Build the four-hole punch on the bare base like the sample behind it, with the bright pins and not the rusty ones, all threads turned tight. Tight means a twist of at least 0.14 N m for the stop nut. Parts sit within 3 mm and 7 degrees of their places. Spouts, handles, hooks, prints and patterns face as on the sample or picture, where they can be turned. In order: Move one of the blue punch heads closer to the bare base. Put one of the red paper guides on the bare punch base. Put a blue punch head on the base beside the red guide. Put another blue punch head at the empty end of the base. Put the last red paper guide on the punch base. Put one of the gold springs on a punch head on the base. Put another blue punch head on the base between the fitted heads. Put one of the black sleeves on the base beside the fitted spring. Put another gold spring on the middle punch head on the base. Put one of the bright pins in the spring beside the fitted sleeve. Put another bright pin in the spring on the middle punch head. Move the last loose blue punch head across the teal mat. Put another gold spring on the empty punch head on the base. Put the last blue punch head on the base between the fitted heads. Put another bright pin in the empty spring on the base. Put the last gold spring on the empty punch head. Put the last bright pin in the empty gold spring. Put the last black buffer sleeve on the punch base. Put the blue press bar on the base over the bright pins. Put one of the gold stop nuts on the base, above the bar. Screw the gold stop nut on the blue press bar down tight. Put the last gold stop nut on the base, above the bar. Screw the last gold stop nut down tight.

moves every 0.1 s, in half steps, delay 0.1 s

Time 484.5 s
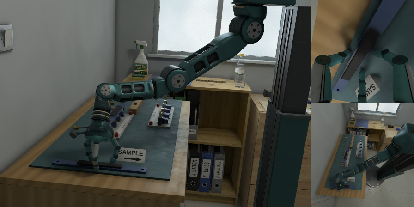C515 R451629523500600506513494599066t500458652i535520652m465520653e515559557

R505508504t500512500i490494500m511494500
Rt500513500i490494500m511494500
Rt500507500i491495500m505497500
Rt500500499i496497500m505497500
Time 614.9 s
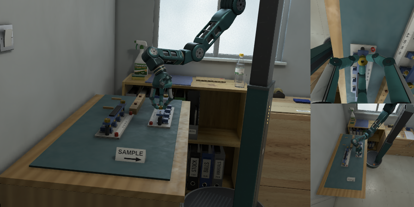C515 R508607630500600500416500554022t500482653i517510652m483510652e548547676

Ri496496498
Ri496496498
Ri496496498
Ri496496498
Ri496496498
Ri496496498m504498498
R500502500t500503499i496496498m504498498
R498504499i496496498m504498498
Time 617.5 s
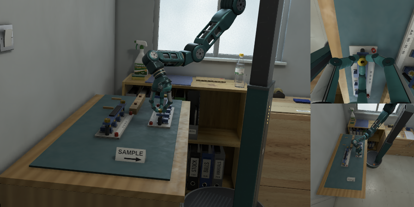C515 R508611630500600500428500570021t500482653i516509652m483510652e551550678

R499500502500592500500i494494496
R499500502500594500500i494494497
R499500502500594500500i494494497
R500500500499594502500i494494497
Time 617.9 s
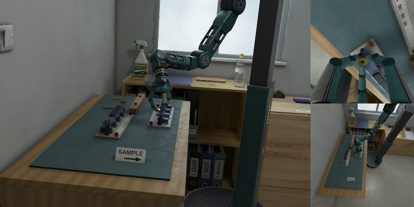C515 R508611630501600500488500599021t500482653i516509652m483510652e560558683

R502500501499594502500i494493497
R502500501500592500500t500508497i494493497
R502500501502592501500i493493497
R502500501501568503500t500507497i493493497m507495497
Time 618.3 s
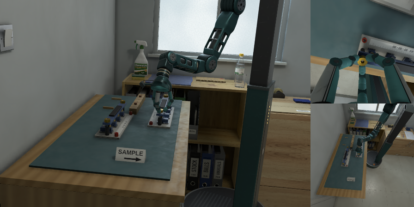C515 R507611630501600500554499584021t500482653i516510652m483510652e568563685

R502500501499532502500i493493497m507495497
Rt500507497i493493496m507495497
Ri493493496
Ri494493496
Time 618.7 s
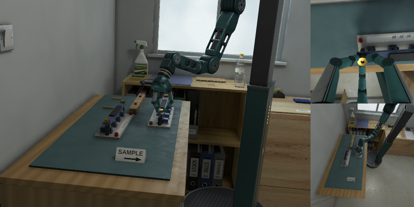C515 R507611630500600500565500576021t500482653i516509652m483510652e570563685

Rt500503499i497497499m503498499
R500500500t500499500i500500501m499500500
Ri501500500
Rt500498500i501501500m499501500
Rt500498500i502501500m498501500
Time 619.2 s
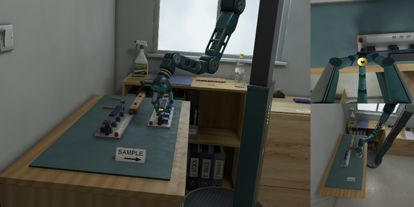C515 R508611630500600500565500576025t500480653i518510653m482511652e570563685

Rt500497500i503502500m497502500
Rt500494499i504502499m495503500
Rm497502500
hold
Rt500499500
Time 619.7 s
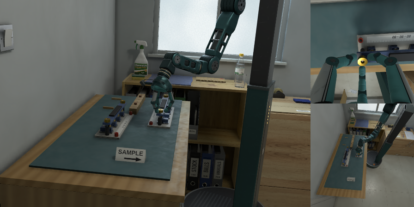C515 R508611630500600500565500576035t500474652i522513652m478513652e570563685

hold
hold
R499500502500474500500
R501500503501434498500
R499500502501406498500
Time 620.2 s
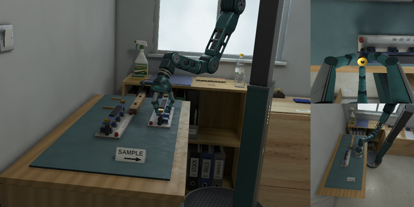C515 R508611631500600501547499589035t500474652i522513652m478513652e568563685

R498500499500398500500
R498500499500398500500
R498500499498398499500
R498498499498398499500
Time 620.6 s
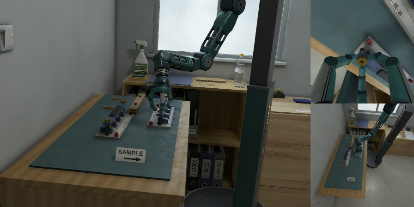C515 R508611630500600501473499596035t500474652i522513652m478513652e558557682

R498498499500398500500
R500498500500398500500
R500500500501398498500
R499500497501398498500
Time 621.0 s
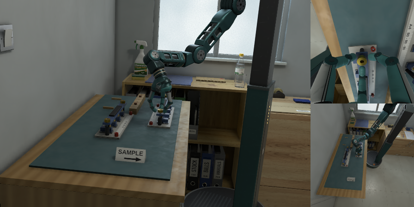C515 R507611631500600501414500552035t500474652i522513652m478513652e548546675

R499498497500398500500
R502498501500424500500
R504500501501466498500
hold
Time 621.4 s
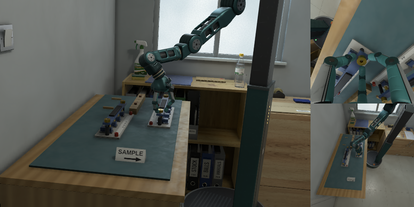C515 R508611630500600501400500501035t500474652i522513652m478513652e541535667

R500498500500500500500
hold
hold
R500502500t500505500i496498500m504498500
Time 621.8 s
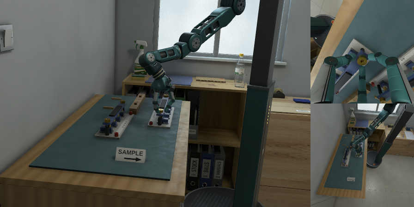C515 R508610630500600500400500501035t500474652i522513652m478513652e541534667

R500504500
Rt500505500i496498500m504498500
Rt500505500i496498500m504498500
Rt500504500i496498500m504498500
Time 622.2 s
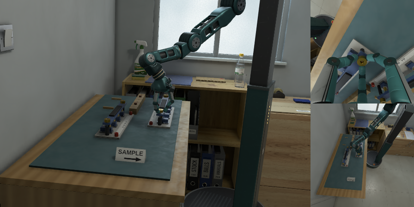C515 R508611630500600500400500501025t500480653i518510652m482511652e541534667

Rt500501500i499500500m501500500
R500500500500526500500t500504497i495497497m505497497
R498502499500566500500t500508496i491495495m509495495
R499500502499594502500t500510495i489494494m512493493
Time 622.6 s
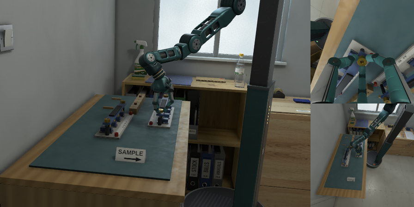C515 R508611630500600501403500523021t500481652i516509651m483510652e543539670

R499498502499602502500t500509496i491495495m511494494
R500500500500602500500m510494495
R500500500500602500500
R500498500499602502500i491495496m510494495
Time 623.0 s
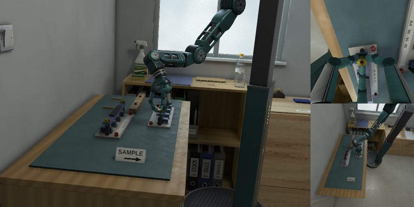C515 R507611630500600501445499583021t500481652i515509651m484509651e553553680

R500498500499602502500
R500498500499602502500
R500498500499602502500
R500498500500602500500
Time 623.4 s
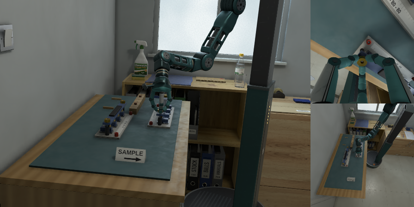C515 R507611630500600501517499599021t500481652i516509651m484510651e564561684

R500498500500602500500
R501498498499576502500
R501498498499536502500
hold
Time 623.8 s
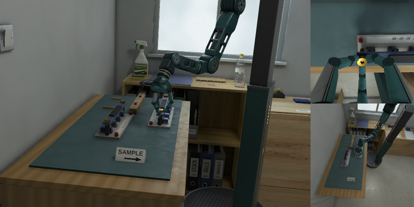C515 R508611630500600500565500576021t500482652i516509652m484510652e570563685

hold
R500498500500500500500t500505498i493496497m507495497
R500496500500494500500t500502499i498499499m502499499
R500498500500458500500t500499500i501500500m499500500
R500498500500420500500t500499500i501501500m499501500
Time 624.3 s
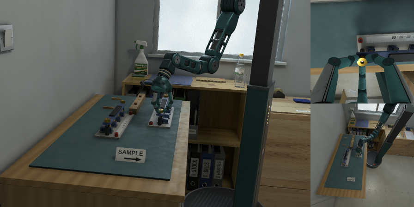C515 R508611630500600501561500579022t500481652i517510652m483510652e569563685

R499498502501402498500t500498500i501501500m499501500
R499500502501398498500t500498500i502501500m498501500
R500500500498396499500t500497500i503501500
R500500500498398499500
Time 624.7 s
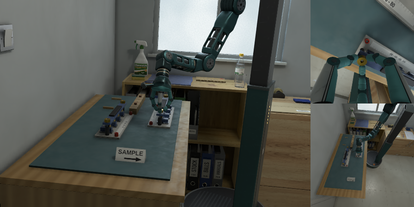C515 R508611630500600501494499600027t500478652i519511652m481511652e560558683

R498500499500398500500t500498500i502501500m498501500
R498500499501398498500t500498500i502501500m498501500
R498500499501398498500
R500500500500398500500
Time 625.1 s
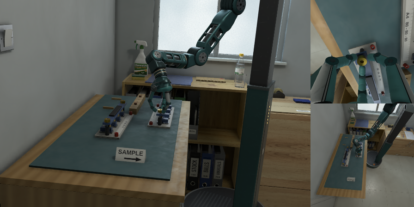C515 R507611631500600501427500568032t500476652i521512652m479512652e549548676

R501500498500398500500t500499500
R501498498501406498500
R503496499501440498500i501500500m499500500
hold
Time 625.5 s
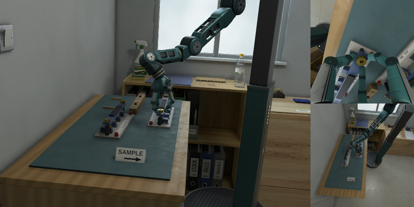C515 R507610630500600501400500505034t500474652i522512652m478512652e541534667

R501502503500496500500
hold
hold
Rt500502500i498499500m502499500
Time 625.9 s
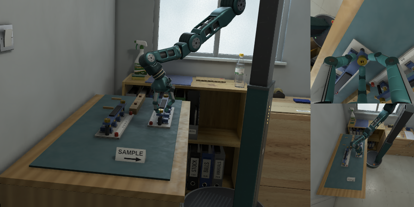C515 R508611631500600500400500500035t500474652i522513652m478513652e541534667

R501502498t500504500i496498500m504498500
hold
Rt500504500i496498500m504498500
R499500502t500504500i496498500m504498500
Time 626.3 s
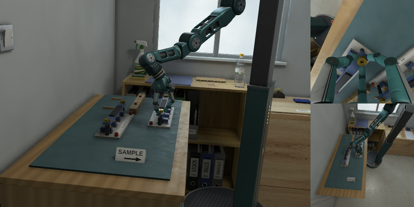C515 R508611630500600501400500501027t500478652i519511652m481511652e541534667

R499500502500508500500t500504500i496498500m504498500
R500500500500542500500t500501500i499499499m502499499
R500502500500580500500t500504498i495497497m505497497
R499502502500598500500t500507496i491495495m509495495
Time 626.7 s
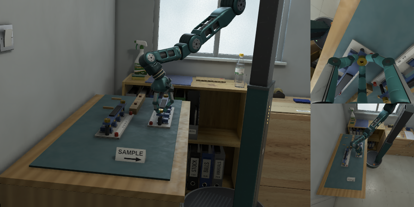C515 R507611630500600501401500514023t500480653i517510653m483510653e542537669

R499500502499602502500t500509496i490494495m512493494
R500498500499602502500
R500498500500602500500
R500498500498602499500
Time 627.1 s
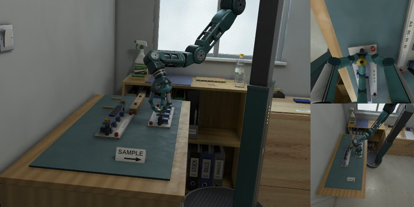C515 R507611630500600501443499582021t500481652i515509651m484509652e554554680

R500498500499602502500m510494494
R500498500499602502500
R500498500499602502500
R501498498499602502500
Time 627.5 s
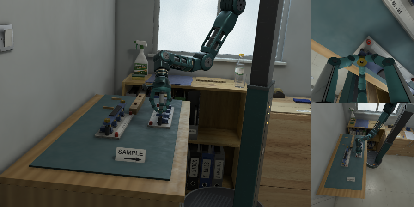C515 R507611631501600500515499599021t500481652i515509651m484509651e565562685

R501498498500596500500
R501498498500560500500
R499498497499522502500
hold
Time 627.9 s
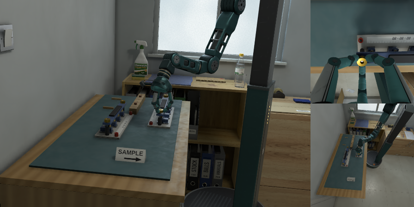C515 R508611631500600500565500576021t500481652i515509651m484509651e570563685

Rt500508496m511493495
Rt500506497i493496496m508494496
Rt500502499i498499499m503498499
R501496498501492498500t500499500i501500500m499500500
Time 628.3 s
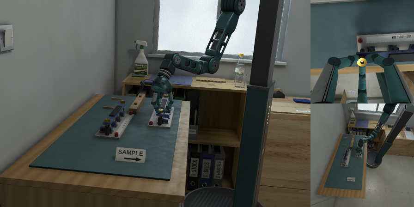C515 R507611630499600500565500576022t500481652i516509652m483510652e570563685

R500496500501458498500t500499500m499501500
R500500500501420498500t500498500i501501500m498501500
R500502500501400498500t500497500i501501500
R500500500501396498500t500496500i503502500m497502500
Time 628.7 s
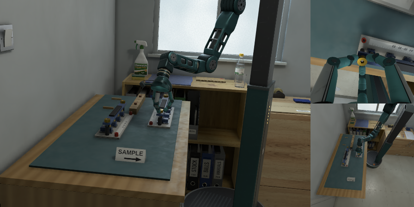C515 R508611630500600501522499597026t500479652i518510652m481511652e565561685

R500498500498398499500m498501500
R500500500498398499500
R497500501500398500500t500499500i502501500m499501500
R498500499501398498500
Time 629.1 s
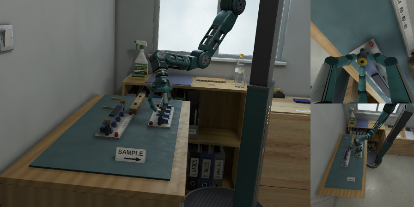C515 R507611630499600501449499586032t500476652i521512652m479512652e555554680

R500500500501398498500t500499500i502501500
R500498500500398500500
R498498499500398500500
R501498498499404497500m499500500
